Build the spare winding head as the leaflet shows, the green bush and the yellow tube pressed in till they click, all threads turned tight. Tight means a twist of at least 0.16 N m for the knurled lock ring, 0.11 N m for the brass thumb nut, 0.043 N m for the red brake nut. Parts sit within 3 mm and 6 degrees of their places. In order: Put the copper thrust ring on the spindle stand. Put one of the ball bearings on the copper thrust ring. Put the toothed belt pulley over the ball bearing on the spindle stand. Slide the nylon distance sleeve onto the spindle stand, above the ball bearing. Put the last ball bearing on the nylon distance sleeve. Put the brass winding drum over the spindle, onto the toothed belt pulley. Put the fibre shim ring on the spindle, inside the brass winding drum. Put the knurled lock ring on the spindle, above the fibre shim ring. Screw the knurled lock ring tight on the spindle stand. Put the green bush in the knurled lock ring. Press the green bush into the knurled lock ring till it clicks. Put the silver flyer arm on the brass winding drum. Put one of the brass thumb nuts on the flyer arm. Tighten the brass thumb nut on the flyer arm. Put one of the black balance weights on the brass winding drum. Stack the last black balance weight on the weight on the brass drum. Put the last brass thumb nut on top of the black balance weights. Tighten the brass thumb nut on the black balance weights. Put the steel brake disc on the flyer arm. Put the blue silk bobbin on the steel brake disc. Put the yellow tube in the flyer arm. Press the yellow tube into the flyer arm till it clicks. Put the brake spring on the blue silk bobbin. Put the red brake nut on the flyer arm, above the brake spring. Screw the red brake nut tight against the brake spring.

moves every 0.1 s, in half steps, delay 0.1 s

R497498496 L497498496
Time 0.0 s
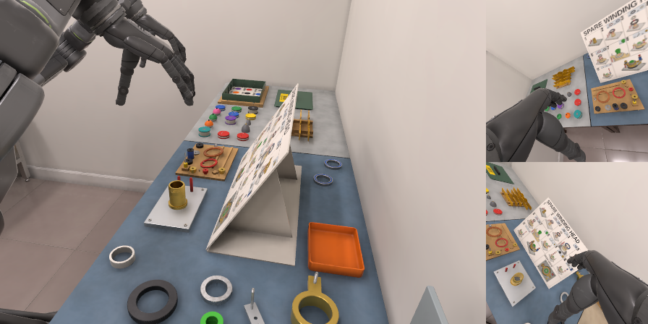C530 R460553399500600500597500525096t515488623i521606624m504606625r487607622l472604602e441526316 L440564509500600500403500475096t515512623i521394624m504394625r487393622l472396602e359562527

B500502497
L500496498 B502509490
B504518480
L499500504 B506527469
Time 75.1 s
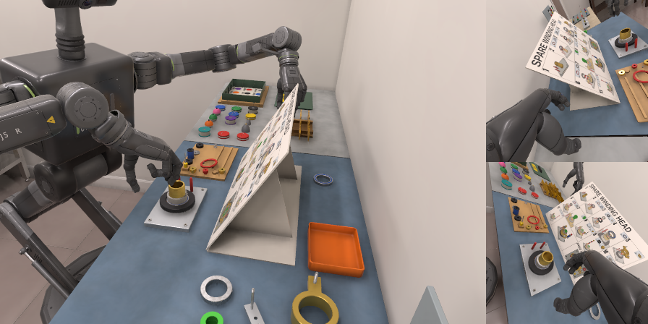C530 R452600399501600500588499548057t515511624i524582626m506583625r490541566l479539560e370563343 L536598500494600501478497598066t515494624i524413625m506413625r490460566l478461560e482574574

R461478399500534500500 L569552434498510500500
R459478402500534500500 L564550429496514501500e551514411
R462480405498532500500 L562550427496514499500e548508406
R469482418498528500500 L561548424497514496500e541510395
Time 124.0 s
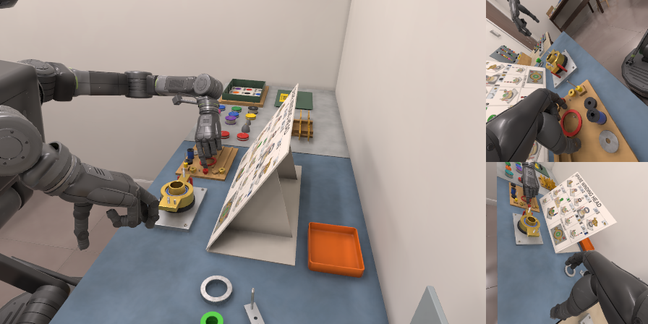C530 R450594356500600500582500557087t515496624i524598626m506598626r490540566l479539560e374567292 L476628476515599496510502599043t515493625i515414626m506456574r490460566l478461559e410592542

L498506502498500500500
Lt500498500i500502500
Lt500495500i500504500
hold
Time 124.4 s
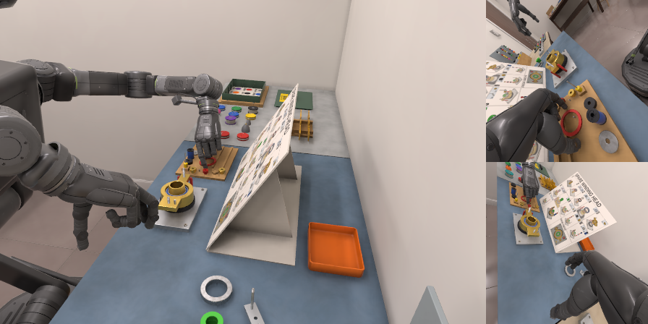C530 R450594355500600500582500557087t515496624i524598626m506598626r490540566l479539560e374567292 L476628477515599496510502600043t514493624i515415626m506456574r490460566l478461559e410592542

Li500504500
Li500504500
Lt501495500i500504500
Lt501500500i500505500
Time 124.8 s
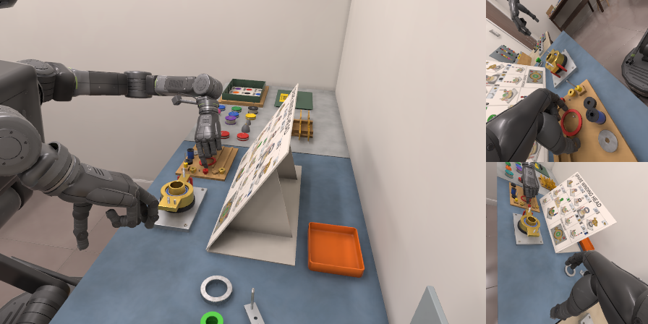C530 R450594355500600500582500557087t515496624i524598626m506598626r490540566l479539560e374567292 L476628477515599496509502600039t514492624i515420626m506456574r490460566l478461559e410592542

Li500505500
Li500506500
Li500506500
Li500506499
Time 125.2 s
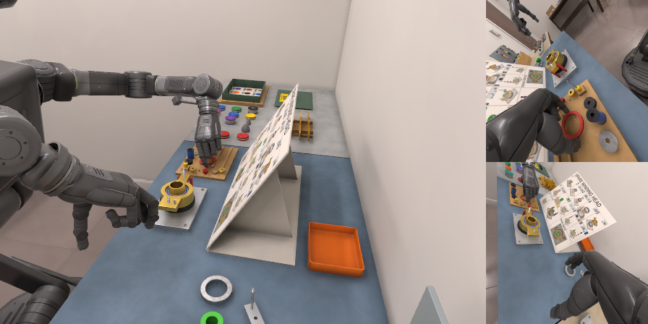C530 R450594355500600500582500557087t515496624i524598626m506598626r490540566l479539560e374567292 L476628477515599496510502600037t515493624i515426626m506456574r490460566l478461559e410592542

Lt500497500i500503499
Lt501492500i501506499m500500499r500500499
Lt501489500i501508499m500500497r500500497l501500497
Lt501489500
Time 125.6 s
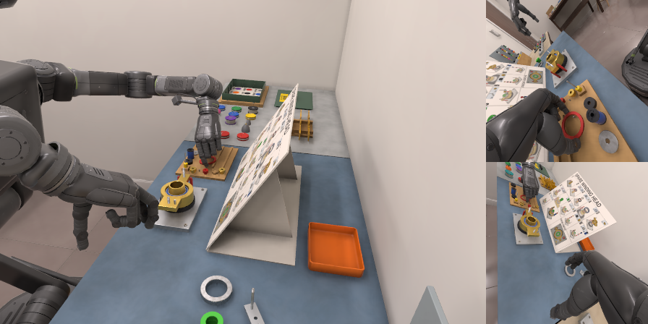C530 R450594355500600500582500557087t515496624i524598626m506598626r490540566l479539560e374567292 L476628477515599496510502600035t514493624i515429625m506456573r490460565l479461559e410592542

Lt501488500i501508499m500500497r500500497
Lm500500497r500500497l500500498
Lm500500497l500500498
Lm500500497r500500497l500499498
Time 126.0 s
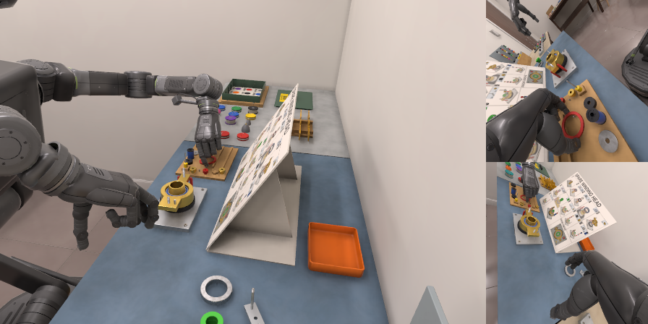C530 R450594355500600500582500557087t515496624i524598626m506598626r490540566l479539560e374567292 L476628477515599496510502600035t514493624i515429626m506456569r490460561l479460555e410592542

hold
L498504500m500500497r500499497l500499498
L498502500e500494502
L498498500m500500497r500499498l500499498
L498496500
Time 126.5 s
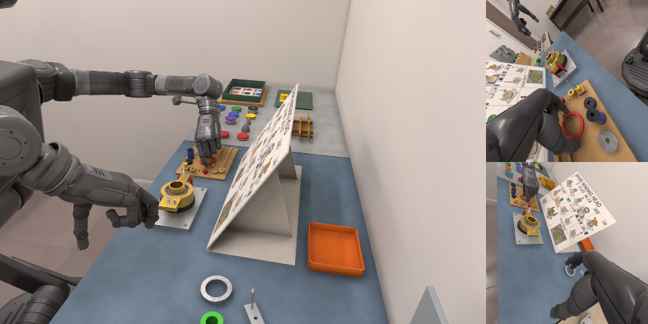C530 R450594355500600500582500557087t515496624i524598626m506598626r490540566l479539560e374567292 L476628477515599496510502600035t514492624i515429626m506456565r490459558l478459553e410591542

L498492500
L498488500i500509498m500499499r500499499l500500499
L498484500
L498484500t501491499i501509498r499499499
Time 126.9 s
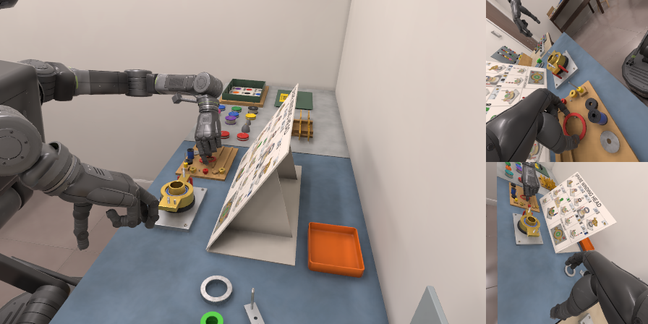C530 R450594355500600500582500557087t515496624i524598626m506598626r490540566l479539560e374567292 L476627476515599496510503599026t515486624i515433625m506456563r490458557l478458551e410590542

L498486502
L498490500t500495500i501505500
Lt499500501i499495502m500501512r500502510l501502509
Lt499497501i499498502
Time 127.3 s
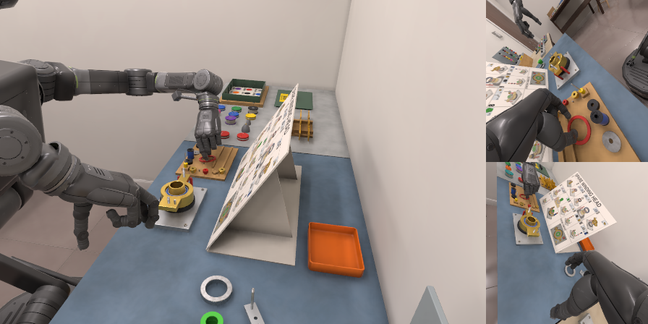C530 R450594355500600500582500557087t515496624i524598626m506598626r490540566l479539560e374567292 L476625477515599496510503599014t516478624i516441624m507455563r490458556l478459551e410589542

Lt499496500i499501501
Lt500494500i500504500l500500502
Lt500494500i501505500
Lt500495500i501505500
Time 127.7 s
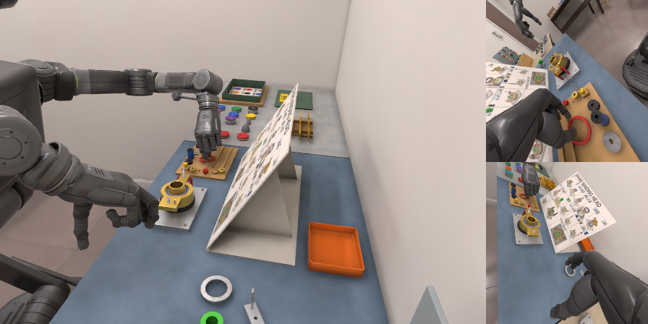C530 R450594355500600500582500557087t515496624i524598626m506598626r490540566l479539560e374567292 L476625476515599496510503599010t515473624i516441625m507456574r490460566l479461560e410589542

Lt500495500i501505500
Lt500495500i500505500
Lt500495500i500505500
Lt500495500
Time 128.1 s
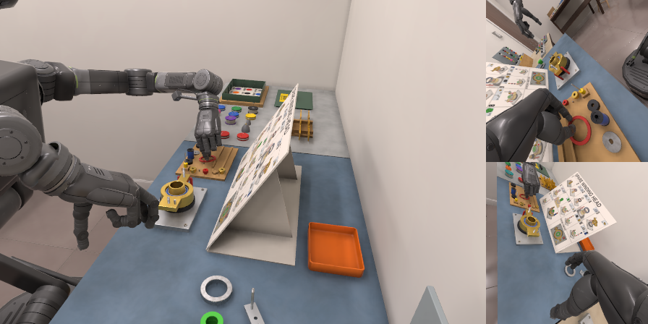C530 R450594355500600500582500557087t515496624i524598626m506598626r490540566l479539560e374567292 L476625476515599496510503599001t515467624i516446626m507456575r490460566l478461560e410589542

Lt500495500
Lt500495500
Lt500495500
Lt500494500
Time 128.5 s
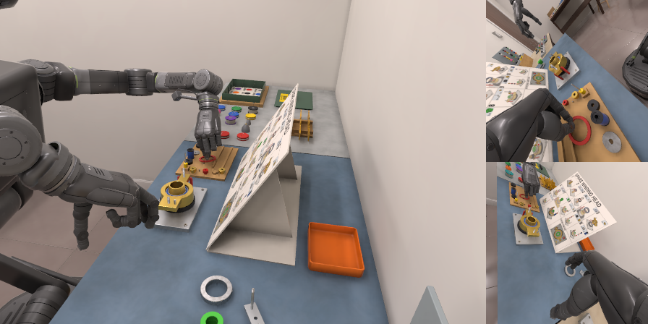C530 R450594355500600500582500557087t515496624i524598626m506598626r490540566l479539560e374567292 L476625476515599496510503599000t515462625i517450625m507456575r490460566l478461560e410589542

Lt500495499i501504499m500500499r500500499l501500499
Lt500495498m500500497r500500498l501500498
Lt500496498r500500497l500500497
Lm500500497
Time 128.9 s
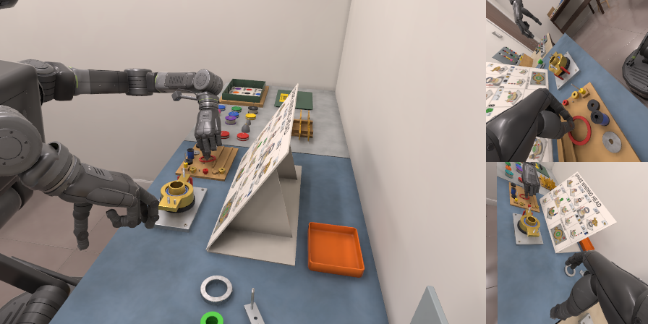C530 R450594355500600500582500557087t515496624i524598626m506598626r490540566l479539560e374567292 L476625476515599496510503599000t515461625i517449625m507456573r490460565l479461558e410589542

Lt500495498i500505498m500500498r500500498
Lt500497499i500501500r500499499
Lt500510502i499485503
Lt500525503i497468503m500500502r500500501
Lt500543500i498457500m500500503r500500502l501500501
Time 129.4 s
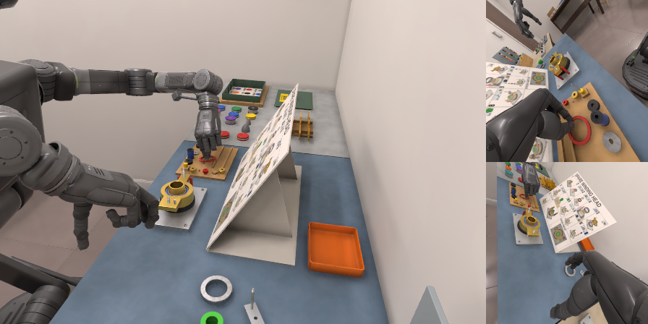C530 R450594355500600500582500557087t515496624i524598626m506598626r490540566l479539560e374567292 L476625476515599496510503599000t515462625i517446626m507456570r490459562l478461557e410589542

Lt501536498i500462496m500500504r500501503l500500502
Lt501525496m500500502r500500502l500500502
Lt500513497i501490497r500500502l500500502
hold
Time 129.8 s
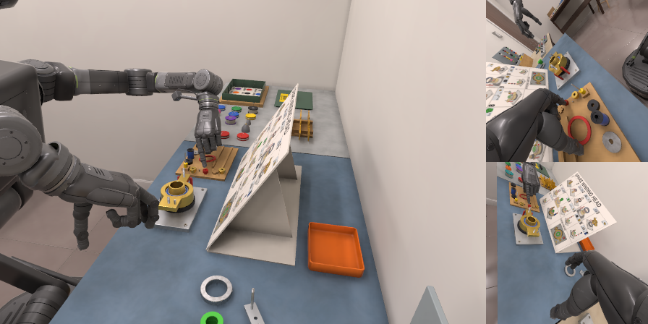C530 R450594355500600500582500557087t515496624i524598626m506598626r490540566l479539560e374567292 L476625476515599496510503599062t515505625i515399625m507456574r490460565l478461558e410589542

Li500497499
hold
Li499501500
L498490502500498500500t500495501i500508501
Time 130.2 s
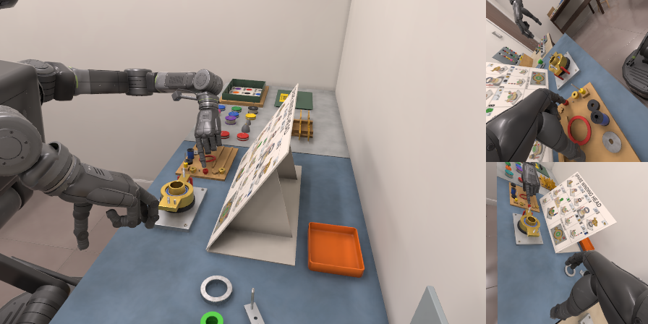C530 R450594355500600500582500557087t515496624i524598626m506598626r490540566l479539560e374567292 L476625476515599496510503599071t515512623i515396624m507456574r490460566l478461560e410589542

L496478503500496500500t500489501i500512501
L496468509501488504500t500487501i500508500
L495466515501480506500t500489498i500505498
L496472521501470508500t500490492i500507489
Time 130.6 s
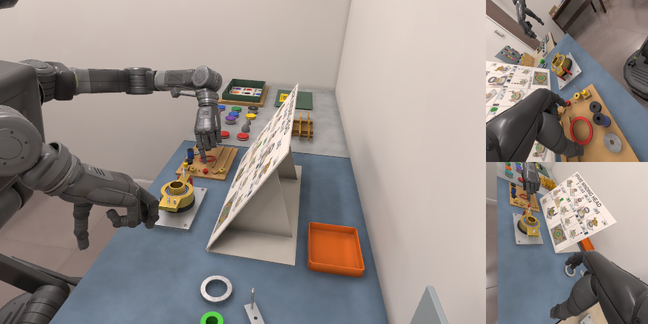C530 R450594355500600500582500557087t515496624i524598626m506598626r490540566l479539560e374567292 L475622477514599496506503600054t515501624i515409626m507456574r490460566l478461560e410588543

L494482523502462510500t500488484i500510484
L493496526500458512500t501490485i501510484
L491510526500458512500t501490490i501510492
L493522526498464513500t501489496i501510497
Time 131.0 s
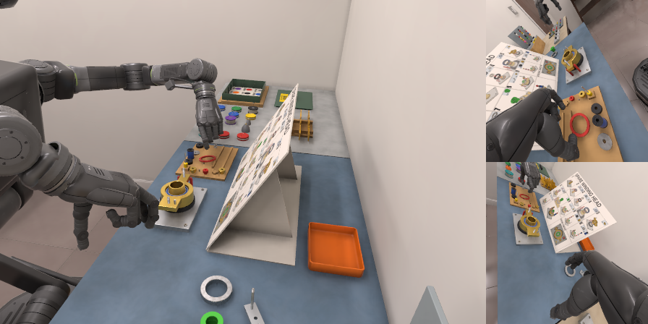C530 R450594355500600500582500557087t515496624i524598626m506598626r490540566l479539560e374567292 L474618482507600500481501598032t516486610i516421610m507456574r490460566l478461560e406586547

L494532521498470509500t501490499i501511500
L496532513499480506500t501491500i501505500
L497526507500490502500t501494500i501505500
L498516502500496500500t500496500
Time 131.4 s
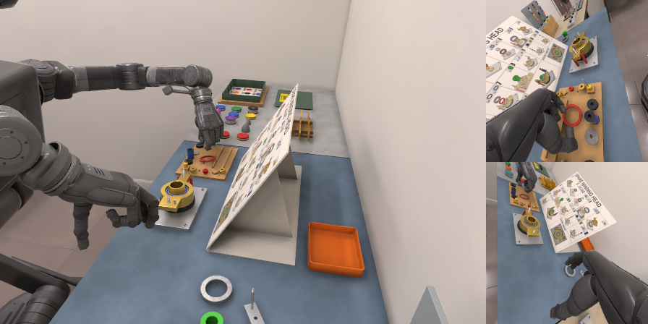C530 R450594356500600500582500557087t515496624i524598626m506598626r490540566l479539560e374567292 L473624486500600500460500592014t517474607i517433608m507456574r490460566l478461560e401587550

Lt499505499i500502499
Lt500502498i501505498m500500498r500500498l501500498
Lt501498500i500501500m499500500r500501500l501500500
Lt501497501m500500501
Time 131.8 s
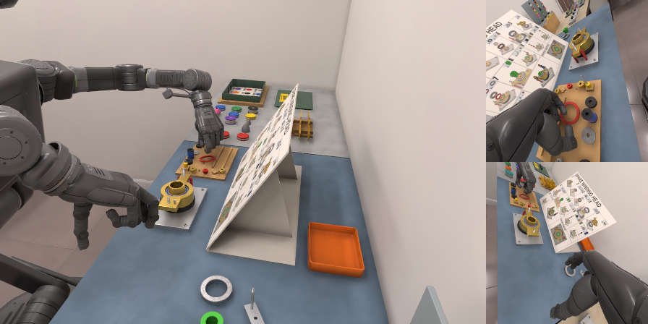C530 R450594356500600500582500557087t515496624i524598626m506598626r490540566l479539560e374567292 L473626486500600500458500591012t517474606i518437607m507456574r490460566l479461559e401588550

Lt500499501r500500501l500500501
Lt500499499i500502499m500500499r500499499l500500499
Lt500499500i500499500m499500500r500499500l500501500
Lt500499500i500499500l500500501
Lm500500501r500500501l500500501
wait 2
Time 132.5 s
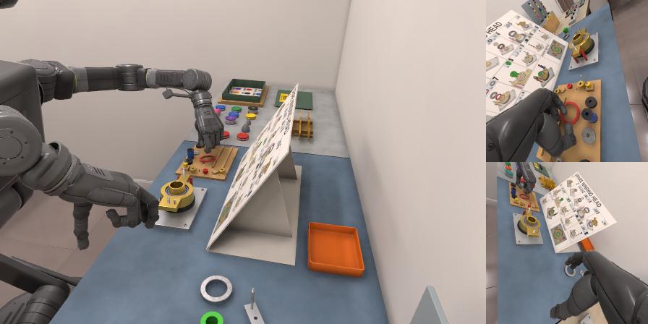C530 R450594356500600500582500557087t515496624i524598626m506598626r490540566l479539560e374567292 L473626486500600500458500591008t518469606i518437607m506456574r490460566l479461560e401588550

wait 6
L498504500
L498510498
L498518498e500500500
L498522498
L498516500
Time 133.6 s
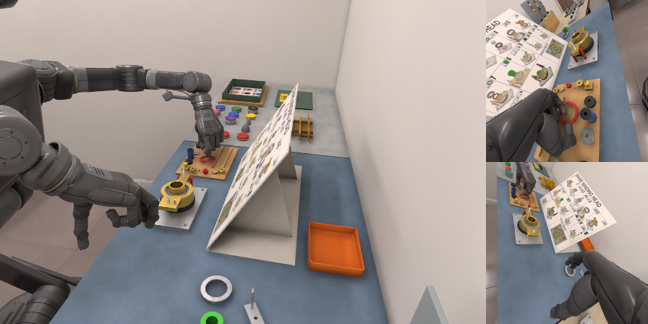C530 R450594356500600500582500557087t515496624i524598626m506598626r490540566l479539560e374567292 L473629486500600500458500591008t518469606i518437607m506456574r490460566l479461560e401588550

L498510500
L498506502
L498504500
L498504500
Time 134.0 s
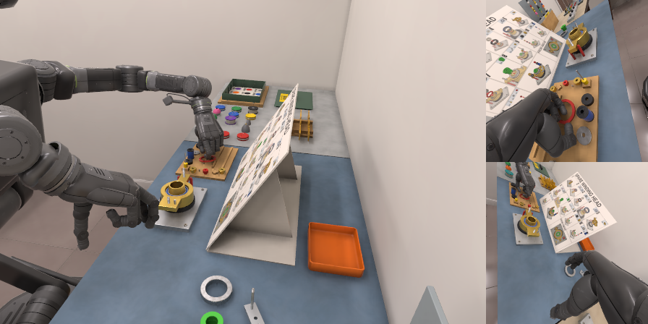C530 R450594356500600500582500557087t515496624i524598626m506598626r490540566l479539560e374567292 L473632486500600500458500591008t518469606i518436607m506456574r490460566l479461560e400589550

L498504500
L498504500
L498504500
hold
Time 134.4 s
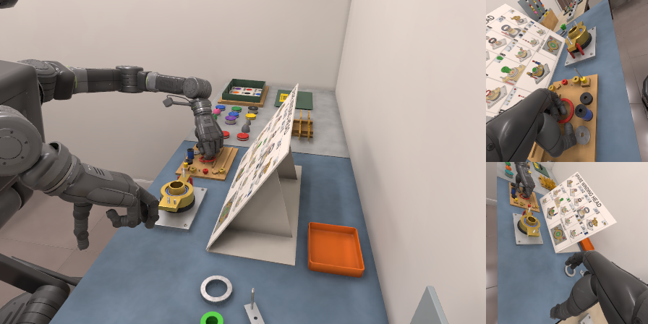C530 R450594356500600500582500557087t515496624i524598626m506598626r490540566l479539560e374567292 L473633486500600500458500591008t518469606i518437607m506456574r490460566l479461560e400589550

hold
hold
Lt500495500i500504500
hold
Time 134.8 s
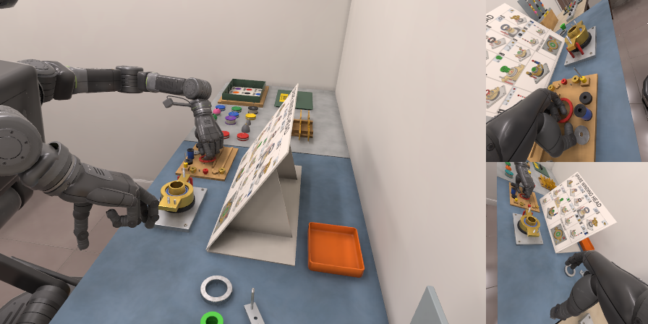C530 R450594356500600500582500557087t515496624i524598626m506598626r490540566l479539560e374567292 L473633486500600500458500591008t518469606i518437607m506456574r490460566l479461560e400589550

L498500500i500504500
Li501504500
Lt500499500i501504500
Lt500499500i501504501
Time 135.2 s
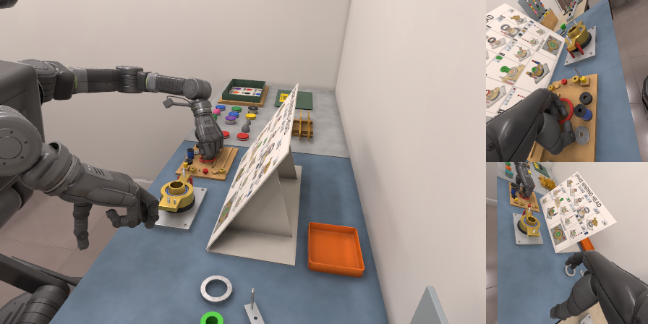C530 R450594355500600500582500557087t515496624i524598626m506598626r490540566l479539560e374567292 L473633486500600500458500591001t518465606i518441607m506456574r490460566l479461560e400589550

Lt500498500i500504501
Lt500497500i500504500
L498502502t500497500i500505500
Lt500500499i500501499r500500499l500500499
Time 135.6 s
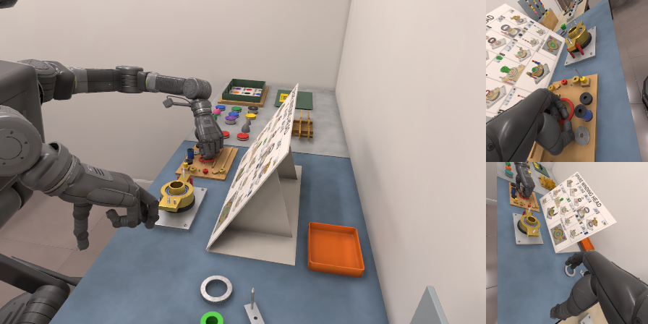C530 R450594355500600500582500557087t515496624i524598626m506598626r490540566l479539560e374567292 L473633486500600500458500591000t518463607i519445608m506456574r490460566l479461560e400589550

L498502502t500498498i500503498m500500497r500500497l501500497
hold
L498500502t501496498i501504498m500500497r500500497l501500497
Lm500500497r500500497l500500497
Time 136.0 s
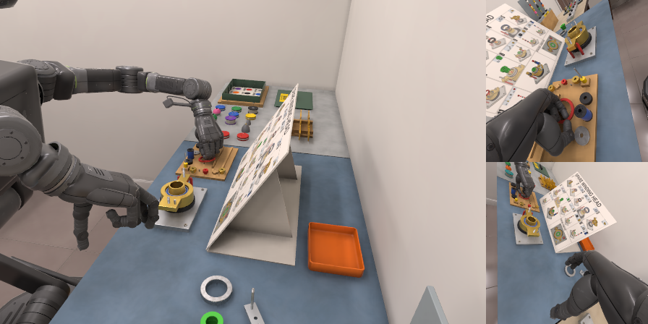C530 R450594355500600500582500557087t515496624i524598626m506598626r490540566l479539560e374567292 L473633486500600500458500591000t517463606i519446608m506456572r490460564l479461558e400589550

Lm500500497r500500497
Lm500500497r500500497l500499498
hold
Lm500500497r500499498l500499498
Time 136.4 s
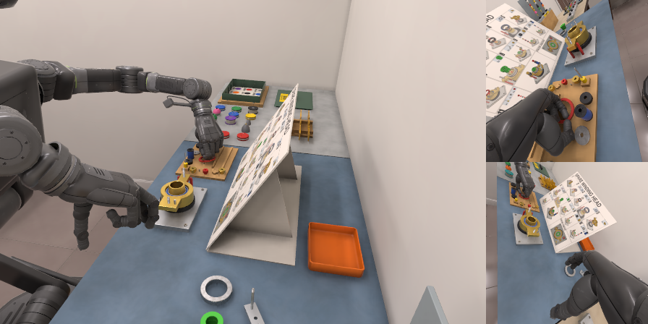C530 R450594355500600500582500557087t515496624i524598626m506598626r490540566l479539560e374567292 L473633486500600500458500591000t518463606i519446608m506456568r490460560l479461554e400589550

hold
L498498500
L498494500t500497499m500499498r500499499l500499499
L498490500
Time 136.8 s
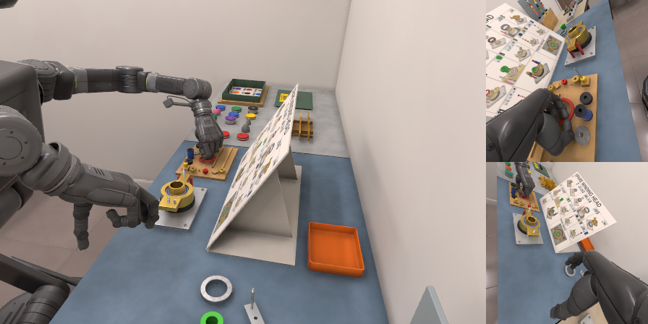C530 R450594355500600500582500557087t515496624i524598626m506598626r490540566l479539560e374567292 L473633486500600500458500591000t518463606i519446608m506456565r490459558l478460553e400589550

L498482500
L498474502
L503470508
L511468514
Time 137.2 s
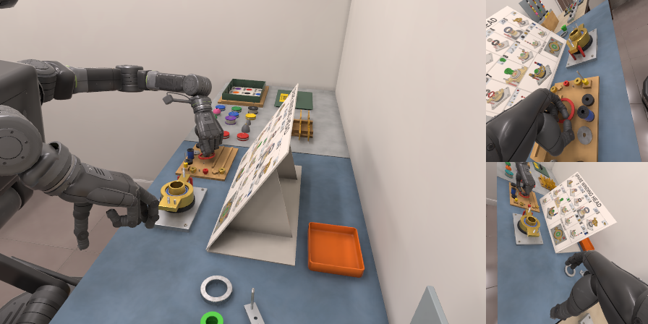C530 R450594356500600500582500557087t515496624i524598626m506598626r490540566l479539560e374567292 L473630486500600500458500591000t518463606i519446608m506455564r490458558l478459552e400589550

L521474525
L529482533
L534490540
L535496544
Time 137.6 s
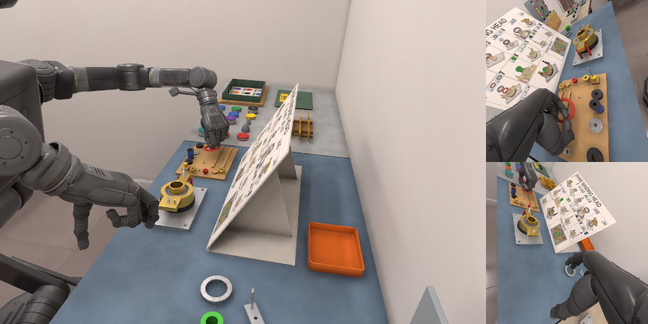C530 R450594356500600500582500557087t515496624i524598626m506598626r490540566l479539560e374567292 L478625492500600500458500591000t518463606i519446608m506455564r490458558l478459552e402587549

L532500543
L529504537
L524510528
L516514519
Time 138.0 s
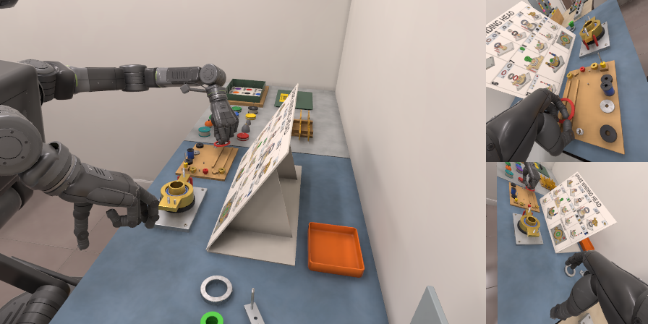C530 R450594356500600500582500557087t515496624i524598626m506598626r490540566l479539560e374567292 L485626500500600500458500591000t518463606i519446608m506455564r490458558l478459552e405587547

L508516513
L501514506
L498512502
L498508500
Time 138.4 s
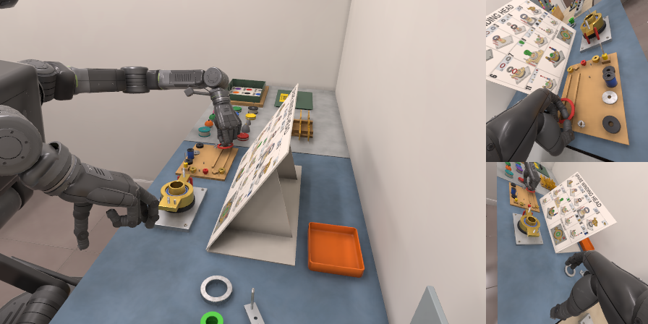C530 R450594356500600500582500557087t515496624i524598626m506598626r490540566l479539560e374567292 L487630502500600500458500591000t518463606i519446608m506455564r490458558l478459552e406588546

L500504500
L500504500
hold
Lt500498499i500503499
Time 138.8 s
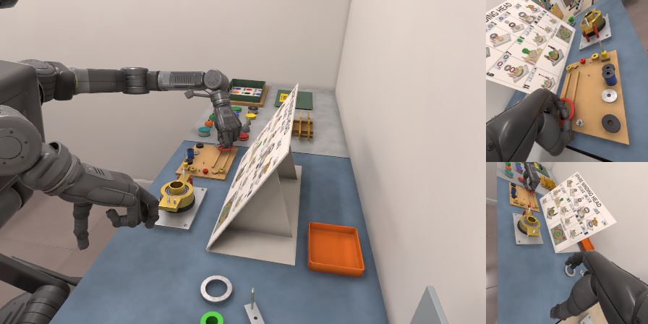C530 R450594356500600500582500557087t515496624i524598626m506598626r490540566l479539560e374567292 L487631502500600500458500591000t518463606i519446608m506455564r490458558l478459552e406589546

Lt500499500i500501500
Lt500501500i500499500
Lt500502500i500498500
Lt500503500i500498499
